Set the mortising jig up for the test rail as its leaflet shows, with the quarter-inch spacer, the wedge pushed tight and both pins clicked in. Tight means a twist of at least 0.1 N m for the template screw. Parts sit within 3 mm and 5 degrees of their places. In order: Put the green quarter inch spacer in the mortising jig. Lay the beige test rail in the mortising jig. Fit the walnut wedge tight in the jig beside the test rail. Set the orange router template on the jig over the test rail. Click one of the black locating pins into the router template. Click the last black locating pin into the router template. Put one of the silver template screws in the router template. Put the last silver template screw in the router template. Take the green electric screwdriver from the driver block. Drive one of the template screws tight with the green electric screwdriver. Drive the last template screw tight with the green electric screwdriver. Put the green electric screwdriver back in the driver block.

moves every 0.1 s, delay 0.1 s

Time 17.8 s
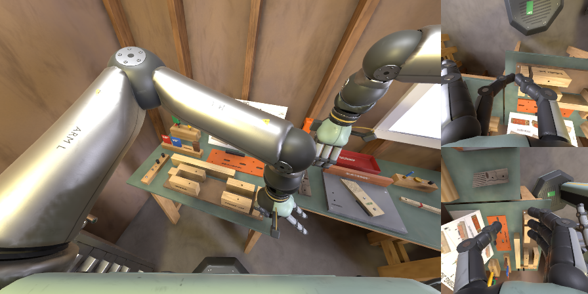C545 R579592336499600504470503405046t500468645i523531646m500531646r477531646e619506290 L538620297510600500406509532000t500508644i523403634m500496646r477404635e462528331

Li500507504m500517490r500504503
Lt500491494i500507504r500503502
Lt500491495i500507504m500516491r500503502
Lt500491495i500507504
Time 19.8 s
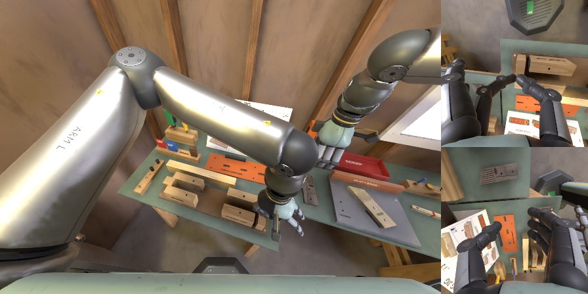C548 R580594329499600500469500405046t500468645i523531646m500531646r477531646e624505272 L539621290511599497406511531000t500511642i523414641m500497644r477410639e465527315

Lt500501501m500499501r500507504
Li500501500m500499501r500502501
Li500496497r500497498
Li500492496m500501500r500494496 B496500500
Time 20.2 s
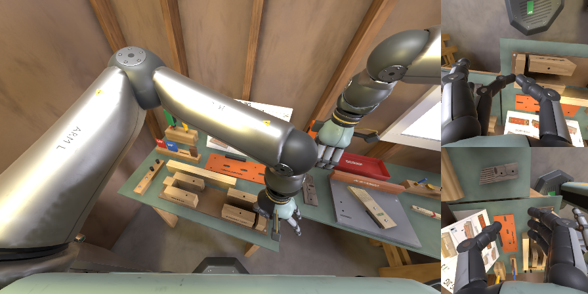C548 R580595329499600500469500405046t500468645i523531646m500531646r477531646e624505271 L539621290511599497406511531000t500511643i523419644m500496645r477418643e466527314

Lt500495498i500493496m500508496r500494497 B486499500
Lt500490496i500499499m500515492r500499500 B474497501
Lt500491496i500503502m500514492r500505503 B462496501
Lt500498499i500507504m500503498r500507504 B452495501
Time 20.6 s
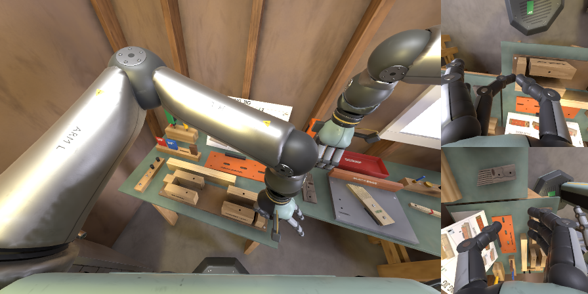C548 R580595328499600500469499405046t500468645i523531646m500531646r477531646e624505269 L539621289511599496406512531000t500510643i523413640m500497645r477412640e466526312

Lt500501501i500507503m500499501r500503502 B444493501
Lt500502501i500501500m500499501r500500499 B440493501
Lt500501500i500495497r500496497 B438493501
Li500492496m500501499r500494496 B437493501
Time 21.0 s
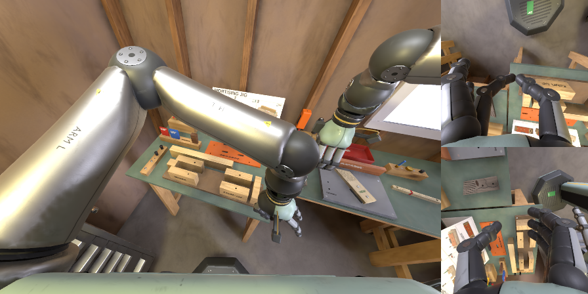C548 R580594329499600500469500405046t500468645i523531646m500531646r477531646e625505268 L539621289511599497406511531000t500511643i523420644m500495645r477417643e466527311

Lt500495497i500494497m500509495 B439493501
Lt500490495i500499500m500515491r500499500 B443493501
Lt500491496i500505503m500513493r500506503 B451494501
Lt500498499i500507504m500503499r500507504 B460496501
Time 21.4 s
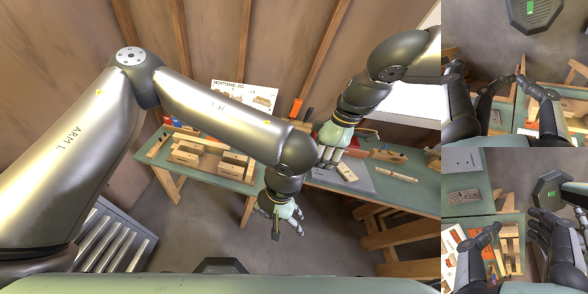C548 R580594330499600500469500405046t500468645i523531646m500531646r477531646e624505272 L539621290511599497406511531000t500510642i523412640m500497644r477412640e466527315

Lt500501501i500504502m500498501r500506503 B469497501
Lt500502501i500500499m500498501r500499500 B482498500
Li500496497r500495498
Lt500500499i500494496m500501500r500493496
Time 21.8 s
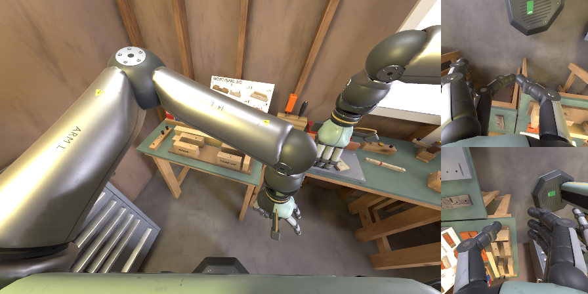C547 R580594330499600501469500405046t500468645i523531646m500531646r477531646e623505274 L539621291511599497406511531000t500511643i523418643m500495645r477418643e465527316

Lt500494498i500494497m500509496
Lt500489496i500499500m500516492r500499499
Li500505503r500504502
Lt500497500i500507504m500504499r500507504
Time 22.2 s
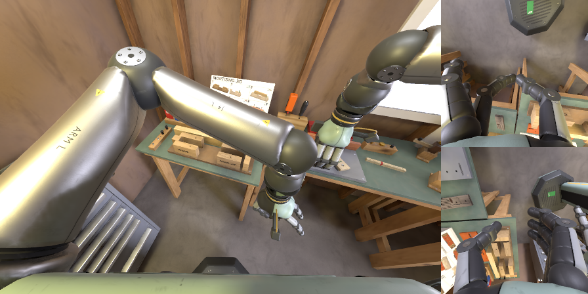C548 R580595329499600500469500405046t500468645i523531646m500531646r477531646e624505271 L539621290511599496406511531000t500510642i523411639m500497645r477412640e465527314

Lt500501501i500507503m500500501
Li500501500r500501500
Li500496498r500496498
Lt500505501i500478486m500497501r500480486
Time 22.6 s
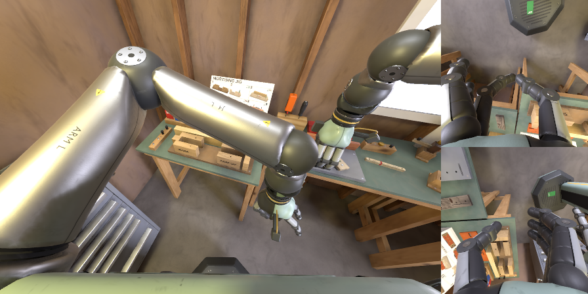C548 R580595330499600500469500405046t500468645i523531646m500531646r477531646e624505272 L539621290511599497406511531000t500510643i523419643m500495646r477418643e465527315

Lt500502501
R499501498 L499501498
R499505498e500507501 L499505498m500499500r500494495e500507500
R499509499e499511501 L499510499t500499500m500501500e500511500
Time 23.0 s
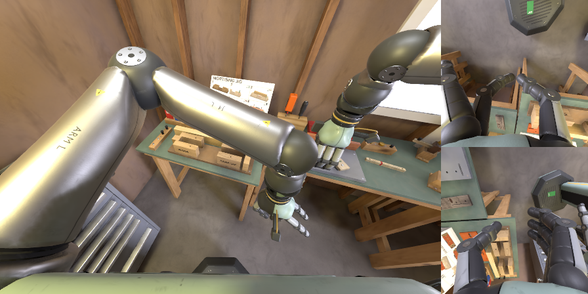C548 R580595329499600500469500405046t500468645i523531646m500531646r477531646e624505272 L539621290511599497406511531002t500513644i523399631m500493647r477400631e466527315

R499512499e499514501 L499513500t500498500e500514500
R499515499e499517501 L499516500m500502500e500517500
R499519499e500521501 L499519499t500497500e500521500
R499522499e500522502 L499522498e501523500
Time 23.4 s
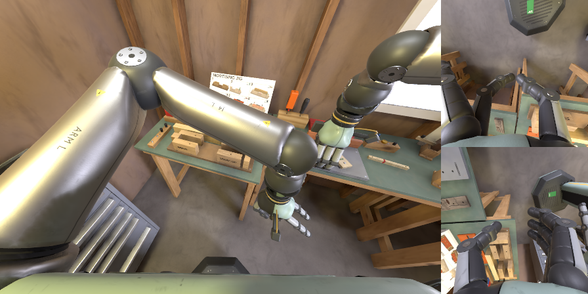C548 R580595329499600500469500405046t500468645i523531646m500531646r477531646e624506271 L539621290511599497406511531001t500512644i523398629m500494647r477398629e466528315

R498525499e500523503 L499525498t500497501m500501500e501525501
R499524499e500523503 L499524499t500497501e501524501
R499520499e500521501 L499520499t500496500m500502499e500521500
R499520498e500522501 L499520499t500496498i500501501m500509496r500501501e500521500
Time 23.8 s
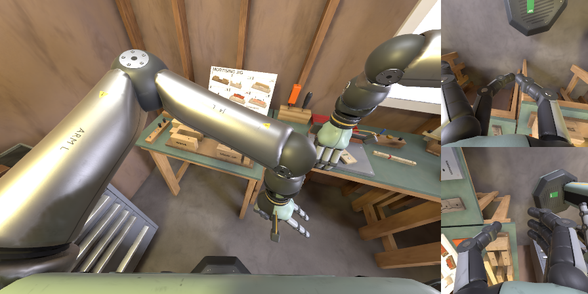C548 R580596330499600500469500405046t500468645i523531646m500531646r477531646e624506272 L539623290511599496406511531000t500510645i523398629m500494647r477398629e466528315

R499519498e500521501 L499520499t500491495i500504503m500516492r500505504e500521500
R499520498e500521502 L499521499t500495497i500506505m500511495r500506505e500522500
R499519499e499520501 L499518499t500497499i500506505m500506498r500506505e500520500
R499519499e499521501 L499519499t500498499i500506505m500505498r500506505e500521500
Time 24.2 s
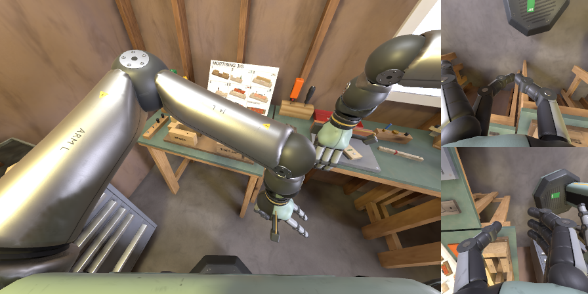C548 R580596329499600500469500405046t500468645i523531646m500531646r477531646e624506272 L539623290511599497406511531000t500508645i523401632m500495647r477401632e466528315

R499521499e499522501 L499521499t500498499i500506504r500506505e500522500
R499521499e500522502 L499522499i500503502r500505504e500523500
R499518499e500520501 L499518499r500502501e500520500
R499518499e500520501 L499518499i500502501r500499499e500520500
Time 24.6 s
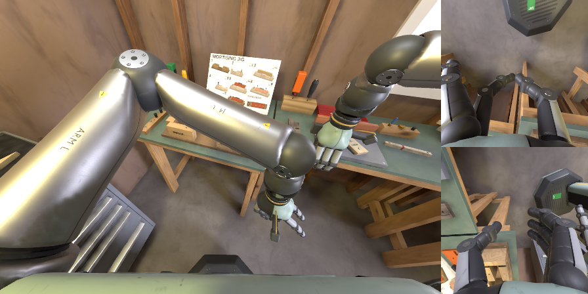C548 R580596329499600500469500405046t500468645i523531646m500531646r477531646e624507272 L539623290511599497406511531000t500509645i523407637m500495647r477407637e466529315

R499519499e499520501 L499519499m500505498r500499499e500520500
R498519499e499521501 L499520499t500498499i500502501r500501500e500521500
R499520499e500522501 L499521499r500502501e500522500
R499520499e500521501 L499520499e500522500
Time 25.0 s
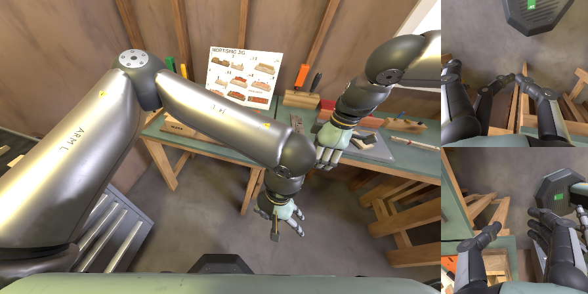C548 R580596330499600500469500405046t500468645i523531646m500531646r477531646e624506272 L539623290511599497406511531000t500509645i523410638m500495647r477408637e466528315

R499520499e500521501 L499520499e500521500
R499519499e500521501 L499520499m500504498e500521500
R499520499e500521501 L499520499e500521500
R499519499e499521501 L499519499e500521500
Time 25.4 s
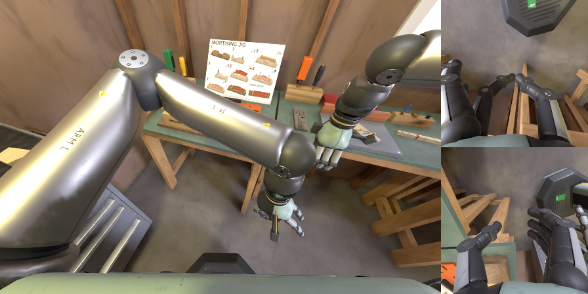C548 R580596330499600500469500405046t500468645i523531646m500531646r477531646e624506272 L539623290511599497406511531000t500509645i523410638m500495647r477409638e466528315

R499521499e500522501 L499521499e500522500
R499521499e500522501 L499521499e500523500
R499519499e500521501 L500519499e500521500
R499520499e500521501 L500520500e500522500
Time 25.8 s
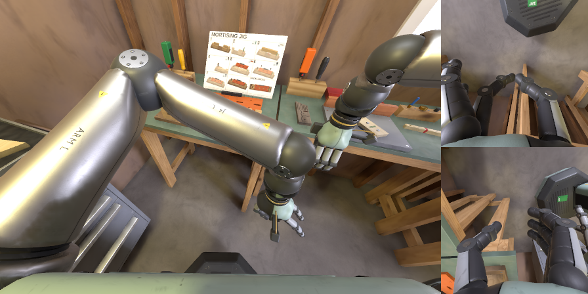C548 R580596330499600500469500405046t500468645i523531646m500531646r477531646e624506272 L539623290511599497406511531000t500509645i523410638m500495647r477409638e466528315

R499520499e500521501 L499521500t500498498e500521500
R499520499e500521501 L499521499e500521500
R499520499e500521501 L499520499e500521500
R499518499e500520501 L499518499t500498499e500521500
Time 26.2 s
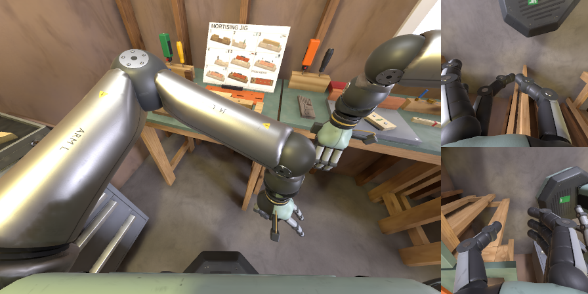C548 R580596330499600500469500405046t500468645i523531646m500531646r477531646e624506272 L539623290511599497406511531000t500510644i523410638m500495647r477409638e466528315

R499519499e500521501 L499519499e500521500
R499518499e499520501 L499518499e500520500
R499516499e499519500 L499517499t500498499e500519500
R499511499e499516499 L499512500e499515499
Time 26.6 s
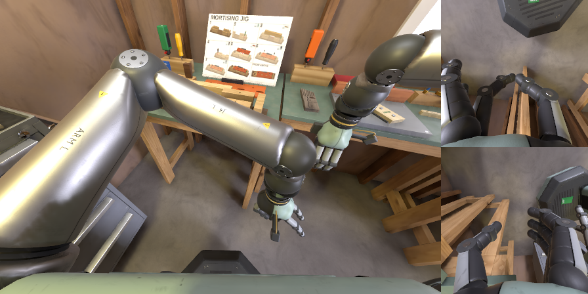C548 R580596330499600500469500405046t500468645i523531646m500531646r477531646e624506272 L539622290511599497406511531000t500510644i523410638m500495646r477409638e466528315

R499507499e499511500 L499508499e499510499
R499504499 L499504499e500506500
hold
hold
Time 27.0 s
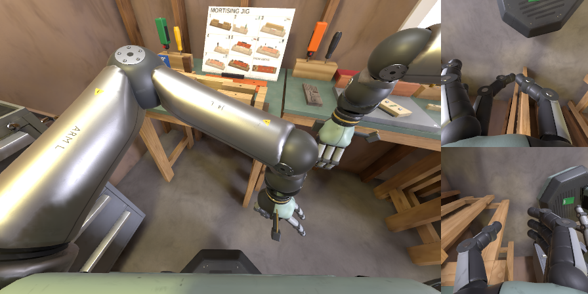C548 R580594329499600500469500405046t500468645i523531646m500531646r477531646e624505272 L539621290511599497406511531000t500510644i523410638m500496646r477409638e466526315

hold
L496510494498500501500m500503498
L493521489496499502500t500505500i500497499m500496500r500498499
L489532484494499503500t500521502i500492495m500477502r500493495
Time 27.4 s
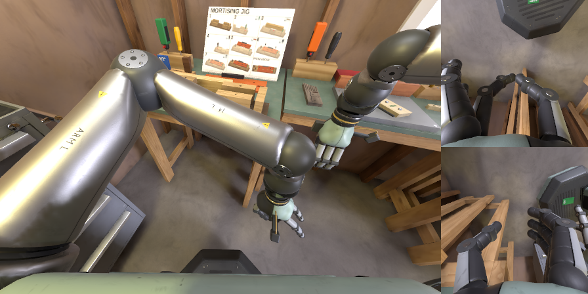C548 R580594330499600500469500405046t500468645i523531646m500531646r477531646e624505272 L538624288510599494405511531000t500510644i523410638m500495646r477409638e466528315

L487537480493499503500t500529501i500489492m500463501r500490492
L486541478492499503500t500532500i500493494m500464500r500490492
L485543478492498504500m500477499
L485544478492498504500t500513499i500496497e503532502
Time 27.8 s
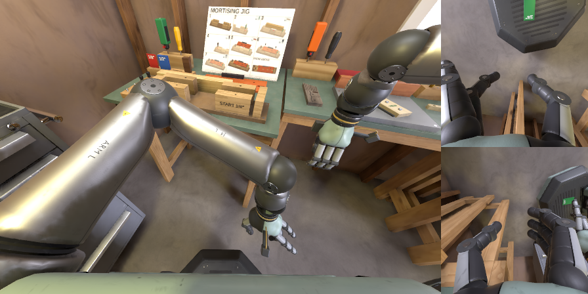C548 R580595329499600500469500405046t500468645i523531646m500531646r477531646e624505272 L534638281506599485405510528049t500533646i523401632m500466648r477401632e467540318

L485544478492498504500
L486542479492499504500
L485543478491499504500t500501500
L485543478492498504500t500499500m500501499
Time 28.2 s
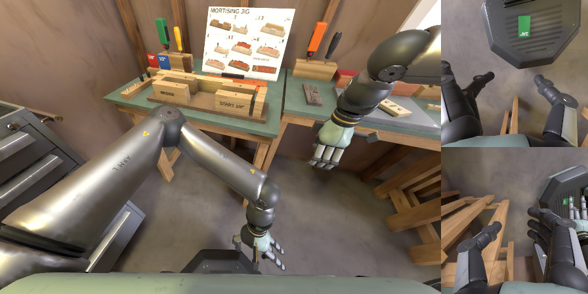C548 R580595329499600500469500405046t500468645i523531646m500531646r477531646e624505272 L527660270499596471403506525071t500545645i523398629m500456647r477397629e468555318

L486543478492498503500t500499500
L486544478492499503500m500501500
L485543479492499504500e495546489
L486542479492498504500e491550486
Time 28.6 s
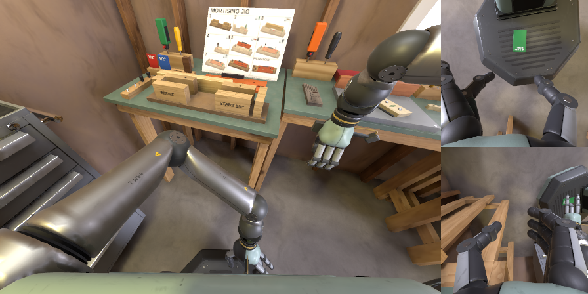C548 R580595329499600500469500405046t500468645i523531646m500531646r477531646e624505272 L521679260494591459402504522070t500545645i523397629m500457646r477397629e468572315

L486543479492498504500e491549482
L488541480493499503500e493546479
L492537481495499502500e497538479
L494534481497499502500e500531480
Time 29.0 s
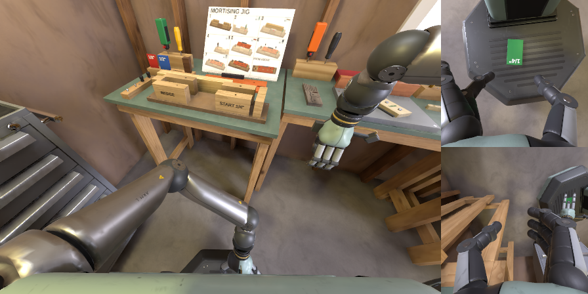C548 R580595330499600500469500405046t500468645i523531646m500531646r477531646e624505272 L516698251490585448402501519070t500545645i523397629m500457647r477397629e464594308

L496530482e500529480
L498528484e499527479
L499528484e499526477
L499525486e499524478
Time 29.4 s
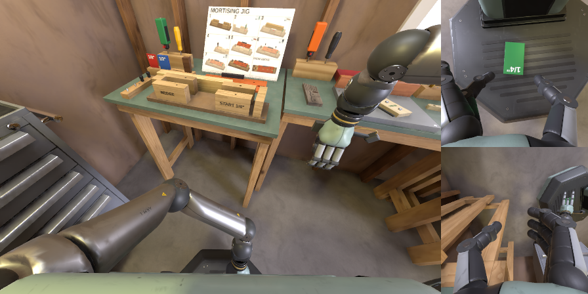C548 R580594330499600500469500405046t500468645i523531646m500531646r477531646e624505272 L514711243489584446402500519070t500545645i523397629m500457647r477397629e464607299

L500520488e498520480
L500513492e498514486
L499508495e498508491
hold
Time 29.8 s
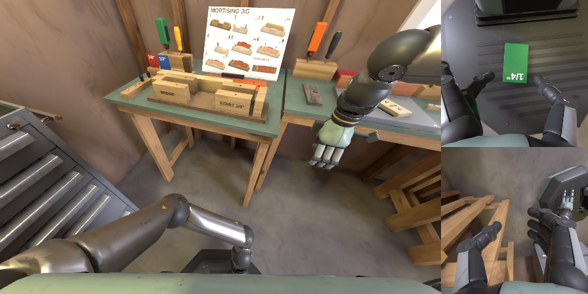C548 R580594330499600500469500405046t500468645i523531646m500531646r477531646e624505272 L514719239489584446402500519070t500545645i523397629m500457647r477397629e464615290

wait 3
L500500500
hold
L500500500
hold
hold
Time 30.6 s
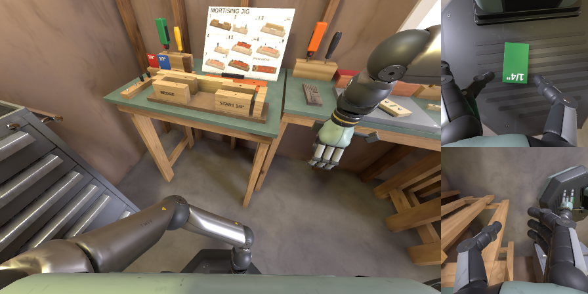C548 R580594330499600500469500405046t500468645i523531646m500531646r477531646e624505272 L514719239490584446402500519070t500545645i523397629m500457647r477397629e464616289

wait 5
Lt500508500i500499499m500492500r500499499
Lt500507502m500488500
Lm500484499
Lt500512500m500483498
Lt500516498m500483497
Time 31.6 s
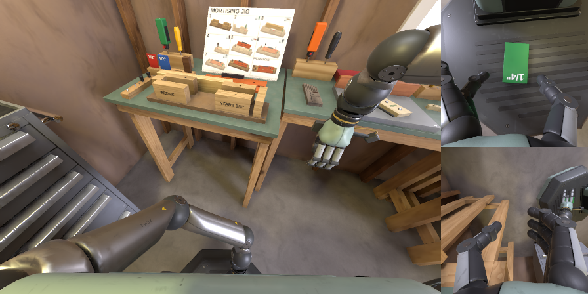C548 R580594330499600500469500405046t500468645i523531646m500531646r477531646e624505272 L514719239490584446402500519086t500551646i523396628m500447647r477397628e464616289

Lt500516497m500483495
Lt500514498m500484495
Lt500510498m500487495
Lt500509498m500491497
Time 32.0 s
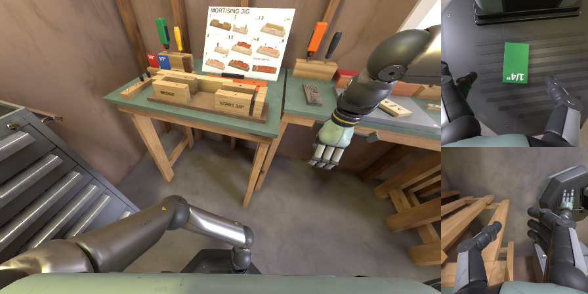C548 R580594330499600500469500405046t500468645i523531646m500531646r477531646e624505272 L514719239490584446402500519124t500567644i523396628m500425642r477397628e464616289

Lt500508498m500493498
Lt500508497m500495498
Lt500510497m500495499
L500500500t500505498m500497499
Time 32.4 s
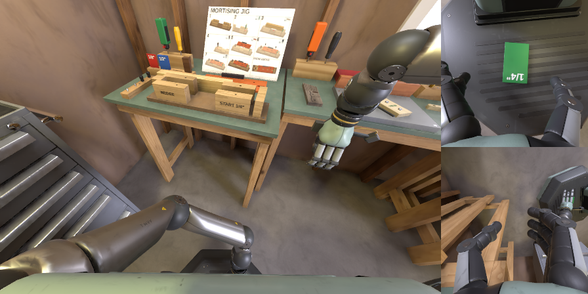C548 R580595330499600500469500405046t500468645i523531646m500531646r477531646e624505272 L514719239490584446402500519126t500575642i523396628m500416639r477397628e464616289

L500501500502500499500t500505498
L499503500503500499500t500504498m500497499
L499503500504500499500
L499503499504500499500t500504499m500497499
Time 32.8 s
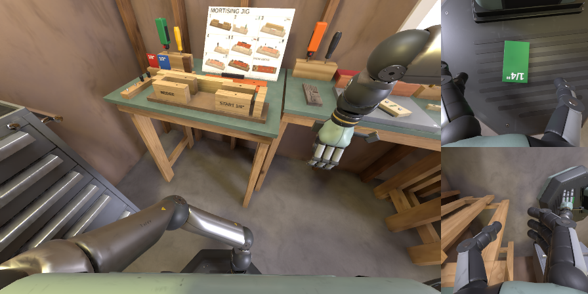C548 R580594330499600500469500405046t500468645i523531646m500531646r477531646e624505272 L514720239490585449402500519126t500581640i523396628m500413638r477397628e463616289

L499504499503499499500t500503499m500497499
L499504500503499499500t500503499m500497498
L499503500504500499500t500503499m500497498
L499503499504500499500t500503499m500497498
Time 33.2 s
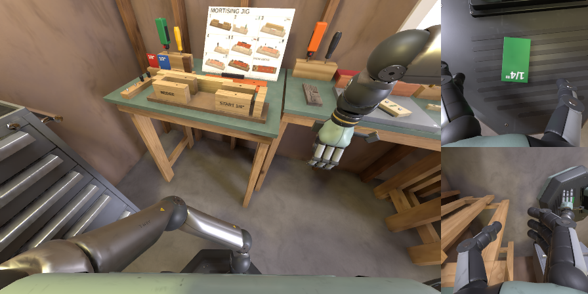C548 R580594330499600500469500405046t500468645i523531646m500531646r477531646e624505272 L514722239492588453402500518126t500585639i523396628m500409637r477396628e462617289

L499504499504500499500t500503498m500498499
L499503500503500499500t500504497
L499503500503500499500t500506496m500499499
L499503500503500499500m500498499
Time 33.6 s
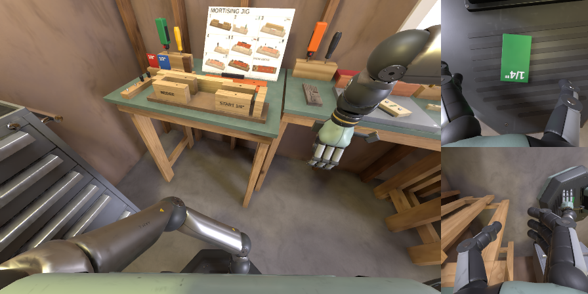C548 R580594330499600500469500405046t500468645i523531646m500531646r477531646e624505272 L514724239493590458402500518126t500588636i523396628m500406635r477396628e461617289

hold
Lm500499500
Lm500499500
Lm500498499
Lm500497498
Lm500497497
Lm500497497
Lm500498498
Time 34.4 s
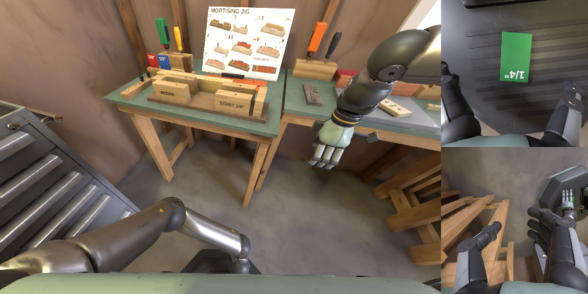C548 R580595330499600500469500405046t500468645i523531646m500531646r477531646e624505272 L514725239493591460402501518126t500593634i523396628m500402632r477396628e461618288

Lm500500501
Lm500501501
L500502500497500501500m500500501
L500504500494500501500m500499499e503504494
L500504500494500501500e501506492
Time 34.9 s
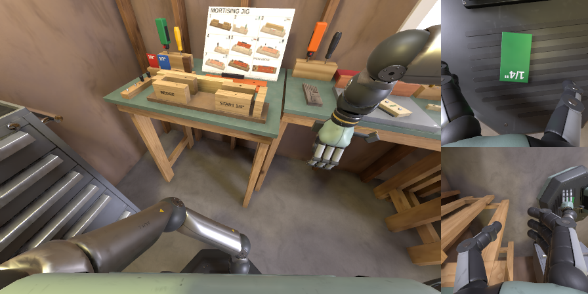C548 R580594330499600500469500405046t500468645i523531646m500531646r477531646e624505272 L513725239493591458402500518126t500593634i523396628m500401632r477396628e461618288

L499503500496500501500m500497498e500505493
L499502500m500497498
L500502499m500497498
L500502500m500498498
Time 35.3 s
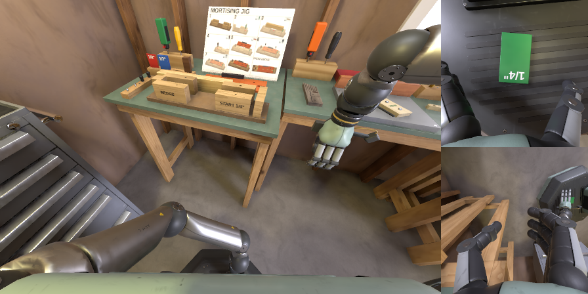C548 R580594330499600500469500405046t500468645i523531646m500531646r477531646e624505272 L513726239492587452402500518126t500593634i523396628m500399631r477396628e462620285

Lm500498498
Lm500499499
Lm500501501
Lt500500501m500503502
Lt500495505m500507506
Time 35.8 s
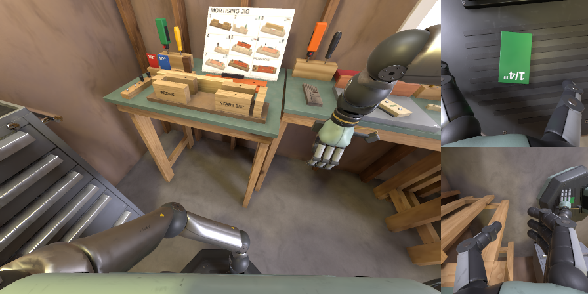C548 R580594330499600500469500405046t500468645i523531646m500531646r477531646e624505272 L513727239491588452402500518126t500593634i523396628m500397629r477396628e462620285

Lt500493505m500507505
Lt500493505m500507505
Lm500507505
Lt500498501m500507505
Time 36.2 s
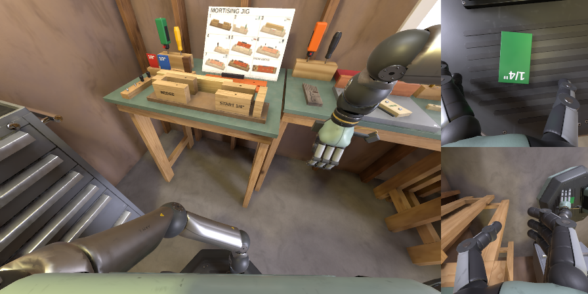C548 R580594330499600500469500405046t500468645i523531646m500531646r477531646e624505272 L513727239492588452402500518126t500588639i523396628m500406636r477396628e462620285

Lm500507505
Lm500506504
hold
Lm500502501
